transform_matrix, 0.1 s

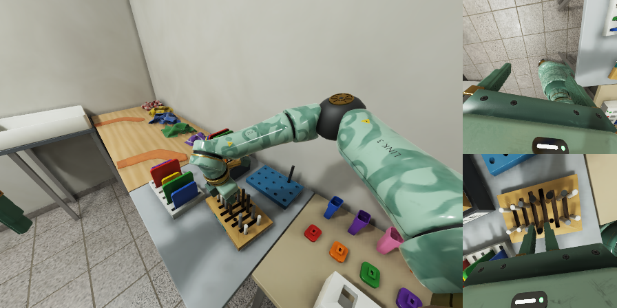R 492 -155 118, 7 -29 -95, -98 -21 -1, 18. L 449 301 283, -1 0 -100, 0 -100 0, 110. Base. Head -22 35. Camera 181 -33 531, 76 -31 -58, -38 -93 0
right matrix: 0.202 -0.977 0.074 0.492 -0.932 -0.215 -0.292 -0.155 0.301 -0.010 -0.954 0.118; gripper: 0.018
left matrix: 1.000 0.000 -0.009 0.449 0.000 -1.000 0.004 0.301 -0.009 -0.004 -1.000 0.283; gripper: 0.110
base: 0.000 0.000 0.000
head: -0.389 0.615

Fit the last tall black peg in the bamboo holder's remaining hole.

right matrix: 0.210 -0.975 0.076 0.493 -0.930 -0.223 -0.291 -0.162 0.301 -0.009 -0.954 0.141
head: -0.391 0.615
